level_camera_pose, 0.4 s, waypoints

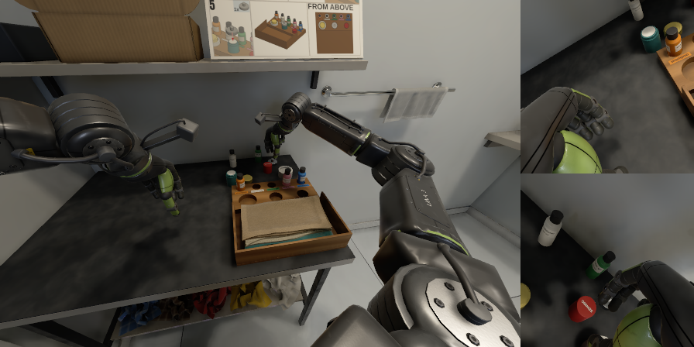R 48 326 596, -2 100 1, -34 -2 94, 35, tips 15 22 124, 24 72 125, 6 72 125, -10 40 66, -21 39 59. L -192 284 285, 14 99 -10, 32 -14 -94, 46, tips 15 -16 124, 21 -77 125, 4 -78 125, -13 -78 122, -28 -80 109. Base. Head -33 35. Camera 445, 0 58 81, 100 0 0
R512582399498600501466498594035t500500500i500500500m500500500r500500500l500500500 L452571321514599490532486406046t500500500i500500500m500500500r500500500l500500500 B500500500 E500500

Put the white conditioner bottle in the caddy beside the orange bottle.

R477583415498600506467494594035 Li500499499l500501500 E501500
